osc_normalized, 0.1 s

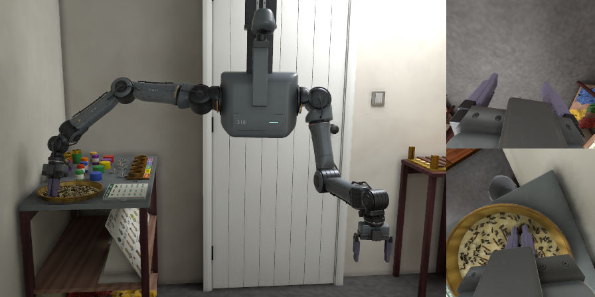R 174 -861 871, 34 -4 -94, -13 -99 0, 10. L 502 383 762, 0 0 -100, 0 -100 0, 94. Base. Camera 2040 -65 1439, -98 -4 -19, -4 100 1

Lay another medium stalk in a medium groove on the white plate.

[0.000, 0.000, 0.000, 0.000, 0.000, 0.000, 1.00, 0.000, 0.000, 0.000, 0.000, 0.000, 0.000, -1.00, 0.000, 0.000, 0.000]
